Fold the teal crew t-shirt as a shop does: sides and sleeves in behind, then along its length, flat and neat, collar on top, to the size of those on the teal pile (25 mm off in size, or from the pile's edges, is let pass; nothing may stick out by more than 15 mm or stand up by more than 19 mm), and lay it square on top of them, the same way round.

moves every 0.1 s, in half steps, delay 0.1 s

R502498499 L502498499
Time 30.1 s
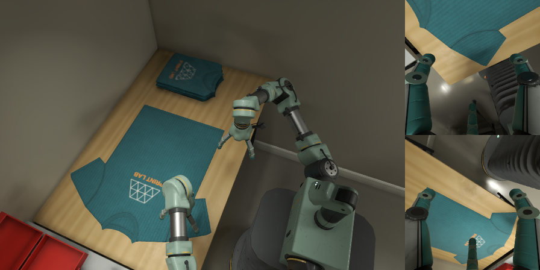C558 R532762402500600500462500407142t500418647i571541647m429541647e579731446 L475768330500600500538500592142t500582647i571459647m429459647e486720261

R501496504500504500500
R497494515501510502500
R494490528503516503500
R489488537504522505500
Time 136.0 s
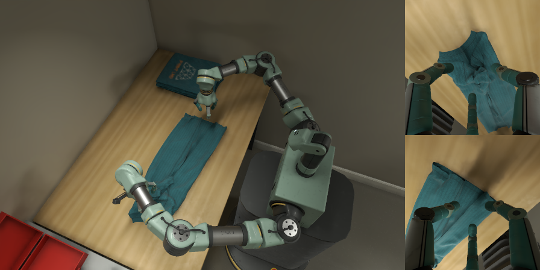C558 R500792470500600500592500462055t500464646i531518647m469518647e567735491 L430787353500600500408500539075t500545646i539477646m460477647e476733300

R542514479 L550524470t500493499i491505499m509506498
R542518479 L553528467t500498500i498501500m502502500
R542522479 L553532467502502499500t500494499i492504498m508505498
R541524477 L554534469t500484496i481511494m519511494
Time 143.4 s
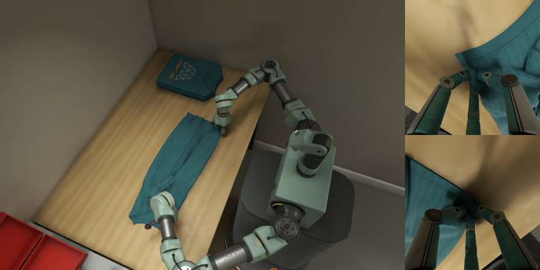C558 R519822460500600500591500458007t500481644i508499646m492499646e578752498 L455822339499600500409499542006t500518645i509499647m493500647e480754273

hold
hold
R502502499 L504504499
hold
R502504499
L503504497
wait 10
R503494500501500502500 L503494497500500500500
R503482500 L503484497501500502500
R501472502501498504500 L503472497503500503500
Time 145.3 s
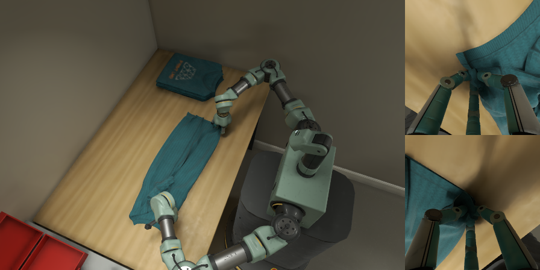C558 R519822460500600500591500458007t500481644i508499646m492499646e578752498 L455822339499600500409499542006t500517645i509499647m493500647e480754273

R501462502502498506500 L502462499502500506500
R503456500503500507500 L502456499502500506500
R503452500503500507500 L503452497503500507500
R503446500503500507500 L503446497503498507500
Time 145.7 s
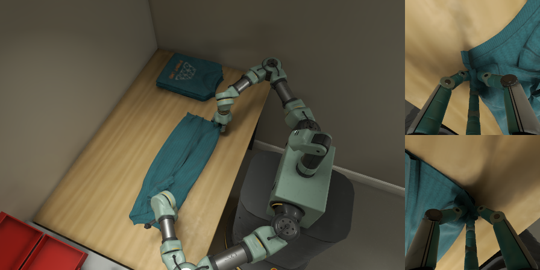C558 R519817461497600501591503459007t500481644i508499646m492499646e580750498 L455817339497600502409496542006t500517645i508499647m493501647e481752271

R501442502503500507500 L503442497503498507500
R501436502505500509500 L503436497503500507500
R501434502505500509500 L503434497505500509500
R503430500505500509500 L503428497503500510500
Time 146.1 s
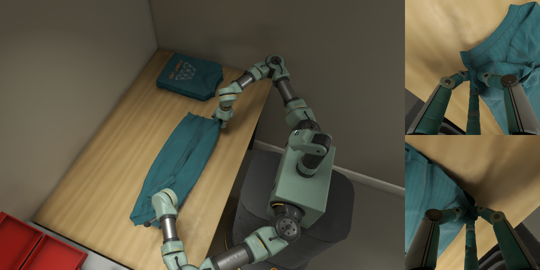C558 R519807461492600503591509459007t500481644i508499646m492499646e582746499 L455808338492600504409492541006t500517645i508499647m493501647e482748269

R501424502503500510500 L503424497503498510500
R501420502503500510500 L505420496503500510500
R501416502504500512500 L505416496506500511500
R501414502506500511500 L506412495506500511500
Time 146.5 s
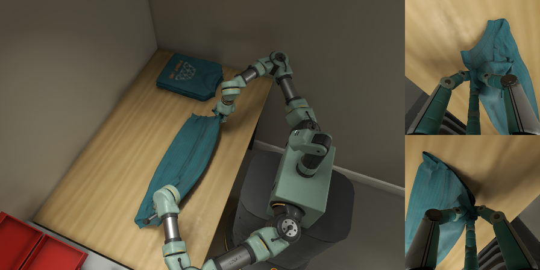C558 R519795462486599506590515459007t500481644i508499646m492499646e585740498 L455796338486599506410485541006t500517645i508499647m493501646e484742267

R503410500506498511500 L506408495504498512500
R504408502504498512500 L506406495504498512500
R503404503506500513500 L507404497504500512500
R503402503506500513500 L509402495504500512500
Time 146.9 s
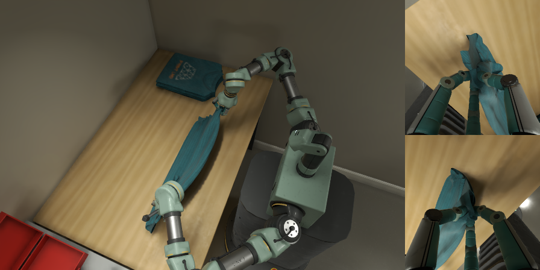C558 R519780462480598509589522460007t500481644i508499646m492499646e587734497 L455781338480598509411478540006t500517645i508499647m493501646e487735266

R503400503506500513500e513450484 L511400494506500513500
R503398500506498513500 L511398494506498513500
R506396501506500513500 L511396494506498513500
R506396501507500512500 L512396493506498513500
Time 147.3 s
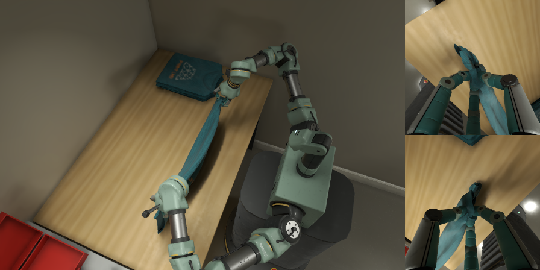C558 R519764463472595512587530461007t500481644i508499646m492499646e591726495 L456764337472595512413470539006t500517645i508499647m493501646e490728265

R506398501506500513500 L513398494506500513500
R506398501506500513500 L515398493506500513500
R507400499506500513500 L515398493506500513500
R507400499506500513500 L516400492506500513500
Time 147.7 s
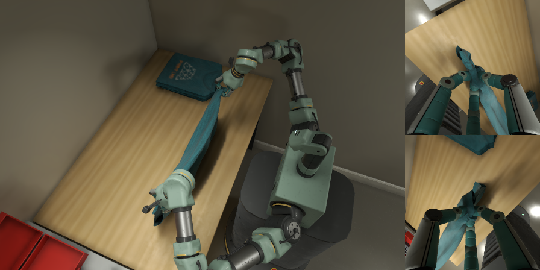C558 R519746463465593515585538463007t500481644i508499646m492499646e593718492 L458747336465593515415462537006t500517645i508499647m493501646e494720265

R507402499506500513500 L516402492506500513500
R509404498506498513500 L518404491506498513500
R512408498507498512500 L518408491506498513500
R512412498507500512500 L520412489506498513500
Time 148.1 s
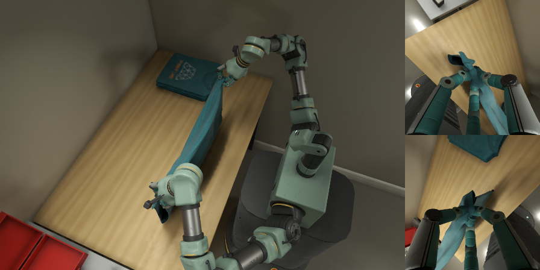C558 R520730463458589517582545464007t500481644i508499646m492499646e595711488 L460730335458589518418454536006t500517645i508499647m494501646e499712265

R513414497506500513500 L519414492506500513500
R513418497506500513500 L521418491504500512500
R515422496506500513500 L521422491504500512500
R515428496506500513500 L522426490504498512500
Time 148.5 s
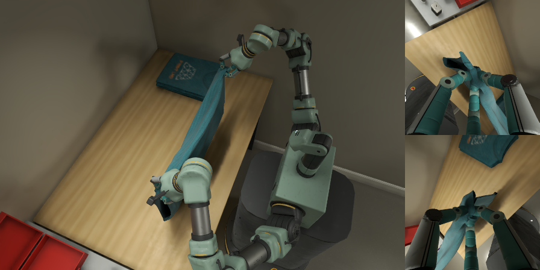C558 R521715463452585520578552466007t500481644i508498646m492499646e598704484 L463715334452585521422447534006t500517645i508499647m494501646e503706265

R515432496506500513500 L522432490504498512500
R516436495504500512500 L522436490504498512500
R516440495506500511500 L522440490506500511500
R518446493506500511500 L521446491506500511500
